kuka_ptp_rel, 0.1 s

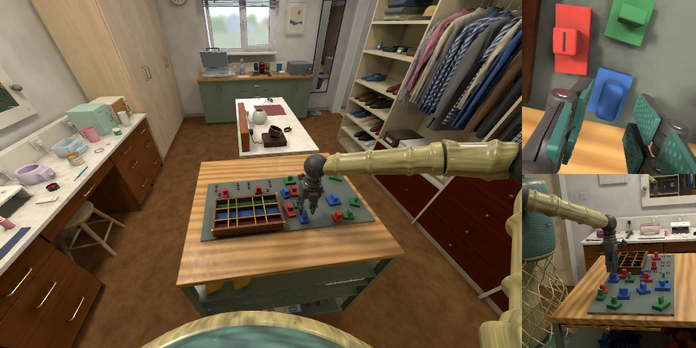R joints 107 41 58 113 95 66 -122, 678 -142 93, 1 0 -100, 17 -99 0, 40. Torso joints 720. Base. Camera 136 7 719, 77 7 -64, 9 -100 0

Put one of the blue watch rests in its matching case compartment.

PTP_REL {A1 -0.35, A2 -0.14, A3 -0.13, A4 -0.15, A5 -0.22, A6 -0.33, A7 0.05}
GRIP(34.0)
